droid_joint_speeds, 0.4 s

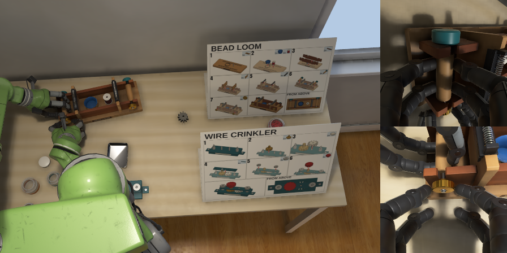R joints -17 -50 71 68 -2 -59 142, 502 -127 34, 66 -4 -75, -17 -98 -10, 29, tips 18 -22 146, 18 23 146, -18 23 146, -18 -22 146. L joints -20 33 28 20 63 -92 121, 575 -139 46, -10 -57 -82, -15 -80 58, 16, tips 18 17 145, 18 -15 145, -18 -15 145, -18 16 145. Torso joints 733. Base. Camera -194 -292 1469, 34 -15 -93, -40 -91 0

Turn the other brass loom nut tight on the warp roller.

[-0.31, 0.24, 0.00, -0.24, -0.39, -0.53, 0.32, 0.77, 0.000, 0.000, 0.000, 0.000, 0.000, 0.000, 0.000, 0.000, 0.000, 0.000, 0.000, 0.000, 0.00, -0.01, 0.01, 0.00, 0.00, 0.00, 0.00, 0.99, 0.000, 0.000, 0.000, 0.000, 0.000, 0.000, 0.000, 0.000, 0.000, 0.000, 0.000, 0.000, 0.000, 0.000, 0.000, 0.000]
